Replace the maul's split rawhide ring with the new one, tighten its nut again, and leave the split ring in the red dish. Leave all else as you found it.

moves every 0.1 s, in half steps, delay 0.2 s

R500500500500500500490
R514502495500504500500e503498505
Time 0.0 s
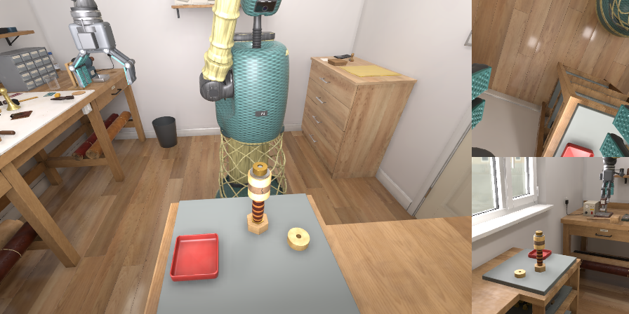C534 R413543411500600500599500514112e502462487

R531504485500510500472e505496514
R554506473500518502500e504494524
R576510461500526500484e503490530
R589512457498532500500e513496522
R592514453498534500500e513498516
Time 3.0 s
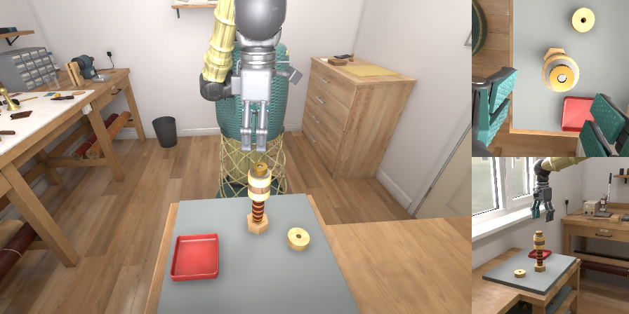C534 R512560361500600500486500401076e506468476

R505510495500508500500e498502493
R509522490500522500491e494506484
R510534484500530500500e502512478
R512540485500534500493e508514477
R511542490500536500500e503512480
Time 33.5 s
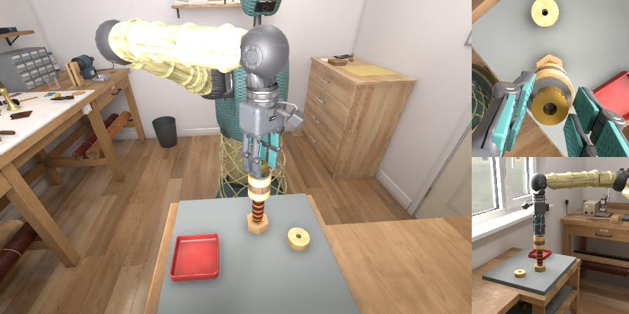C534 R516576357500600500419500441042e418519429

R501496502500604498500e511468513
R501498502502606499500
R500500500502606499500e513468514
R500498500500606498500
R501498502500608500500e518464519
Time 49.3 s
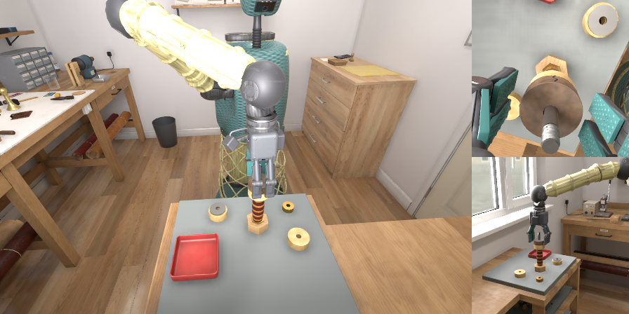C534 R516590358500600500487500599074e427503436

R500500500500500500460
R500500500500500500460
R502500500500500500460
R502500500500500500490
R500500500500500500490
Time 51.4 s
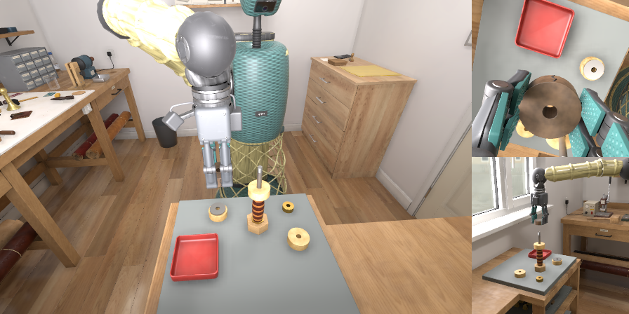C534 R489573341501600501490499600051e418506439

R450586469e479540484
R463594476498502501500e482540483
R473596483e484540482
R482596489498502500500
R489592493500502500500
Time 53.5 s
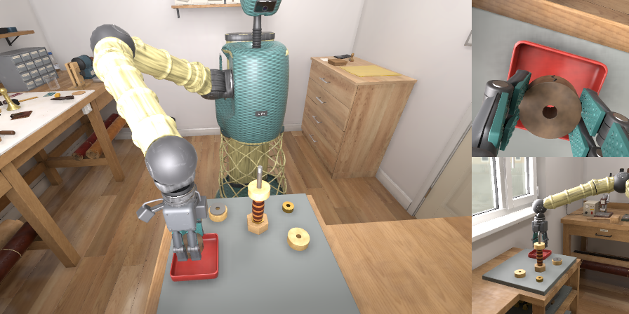C534 R475615332500600500493500600051e413523430

R504542501e501518490
R502534500e500514492
R502524500
hold
R500502502
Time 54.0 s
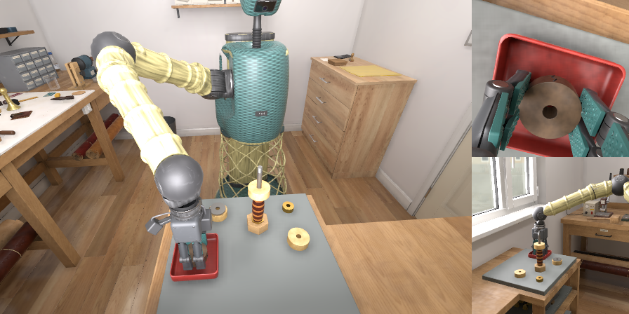C534 R476625333500600500493500600051e413527428

hold
hold
R500500500500500500511
hold
R502500500
hold
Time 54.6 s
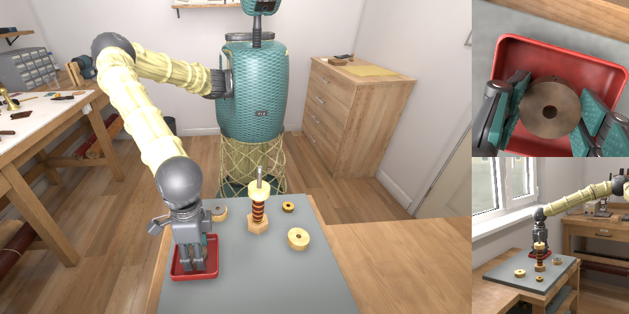C534 R476626333500600500493500600062e413527428

R502488500
R500468500
R504442499500500500505
R511418497e507472512
R529422485500498502511e525478498
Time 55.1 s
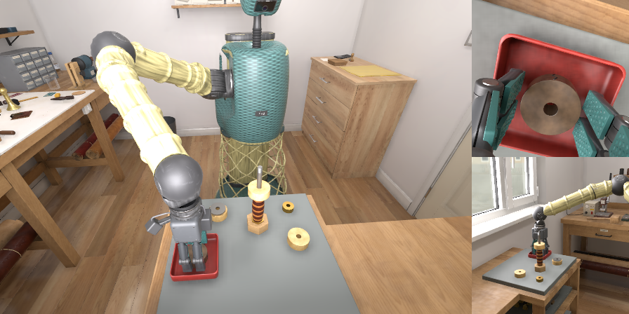C534 R476621333500600500493500600062e413524429

R554442464
R579470450500498500500
R588490444
R591498451500498500500
R597500461e586522460
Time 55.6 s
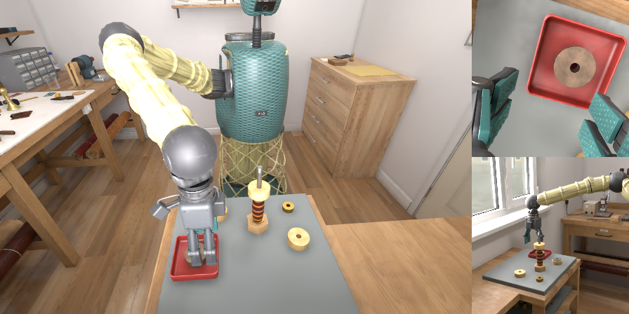C534 R492607323500600500492500600073e429522423

R602500480e576516470
R602500503498498500500e562504483
R598498529
R590498552498498500500
R580498568500496500500
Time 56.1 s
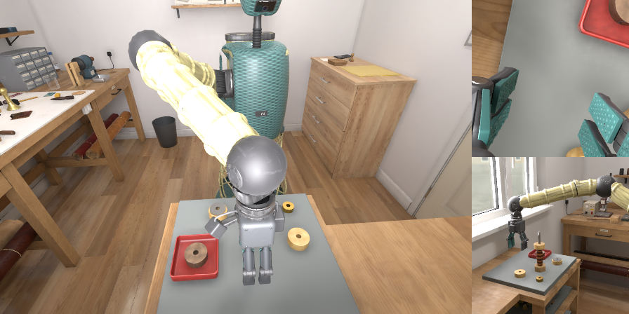C534 R519607321500600500490500600073e448524416

R571498578e507470514
R563506578
R556514572500498498500
R544526554
R524532529
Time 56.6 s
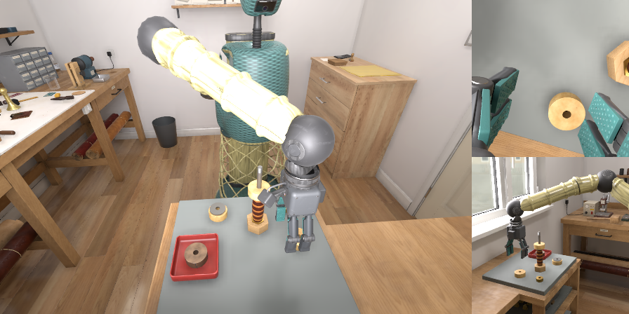C534 R536608338499600500488500599073e452516420

R508528510
R501516502
hold
hold
hold
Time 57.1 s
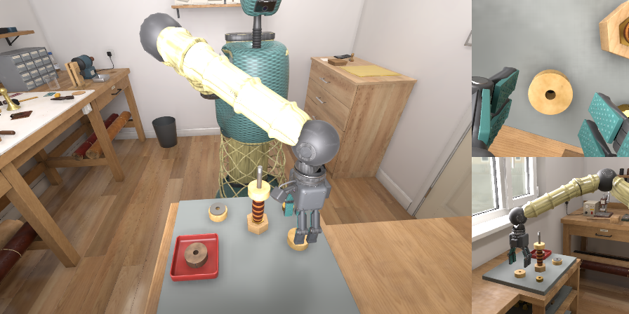C534 R540614344500600500488500599073e453516419

R501516502
R505532503
R507544504e505522487
R506548501e503524486
R502542500e502520490
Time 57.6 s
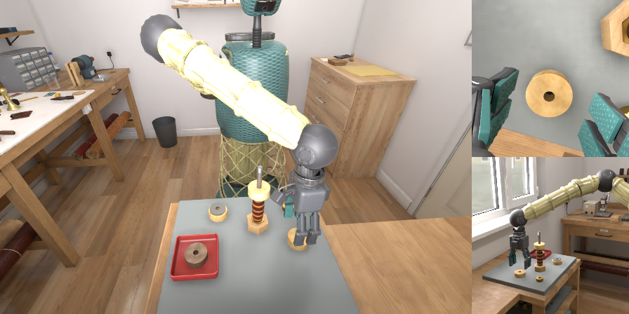C534 R541620345500600500488500599073e454519418

R500530500e502514492
R500516500
R500506500
hold
hold
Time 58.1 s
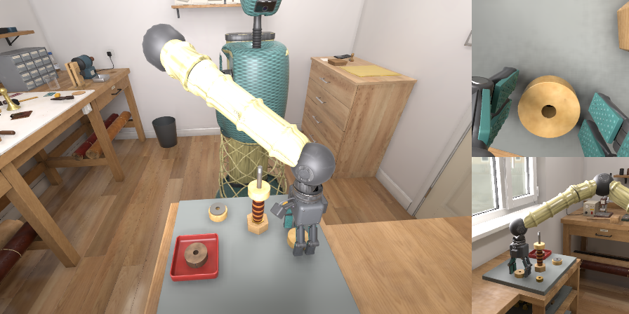C534 R541627345500600500488500599073e454522416

R500498500500500500460
R500498500500500500460
R502500500500500500460
R502500500500500500460
R500496500500500500490
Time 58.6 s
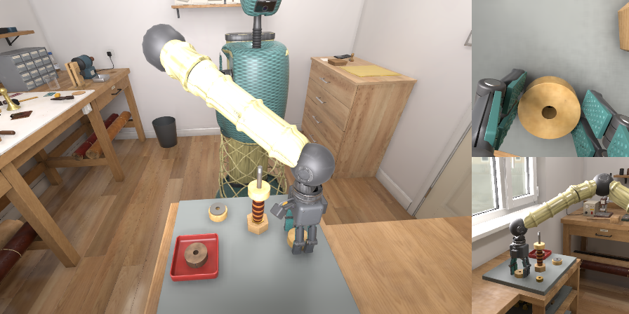C534 R541627345500600500488500599051e454522416

R500478502500500500490
R500452502500500500490
R501422502
R500402502e492462523
R497392503e490462524
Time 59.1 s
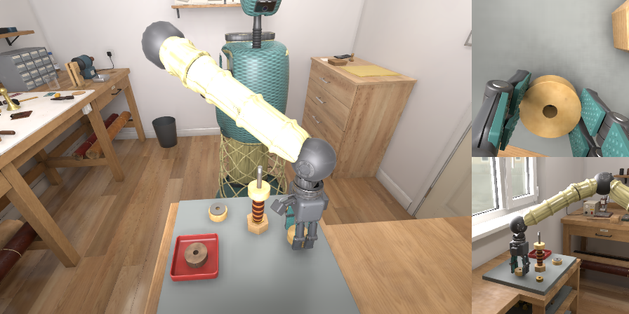C534 R541620345500600500488500599051e454518418

R493392504e489460526
R490390508e489458528
R485390511e484460531
R473394516e477460533
R462402521e468462537
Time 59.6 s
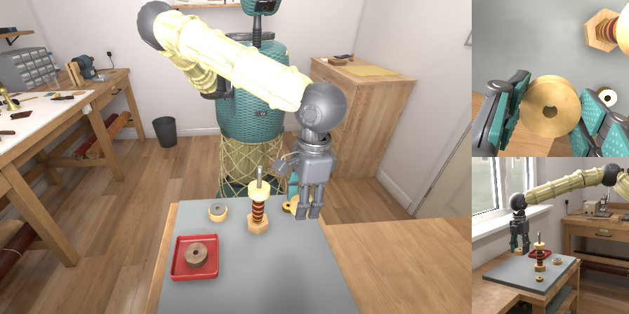C534 R539591346500600500488500599051e450507426

R446412527e452464542
R431430536e437470544
R422462540e425480543
R422496540e425492537
R448524526
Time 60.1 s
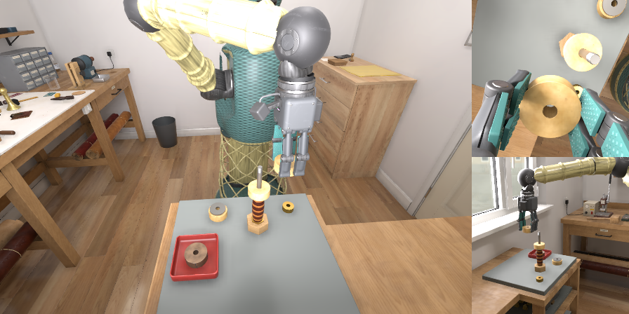C534 R523567354500600500488500599051e435498437

R477536511
R498528501
R502510500
hold
R500498502
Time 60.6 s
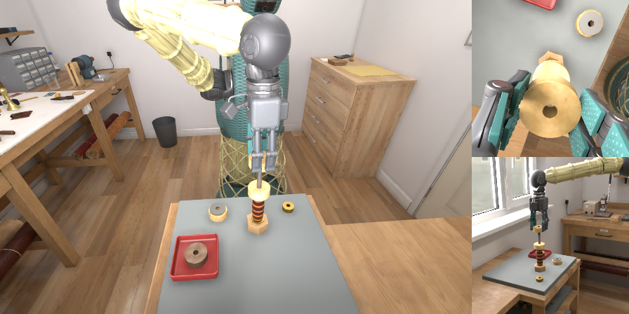C534 R516573357500600501488499599051e428499439

hold
R500506500
R500512500
R500522500
R500532500
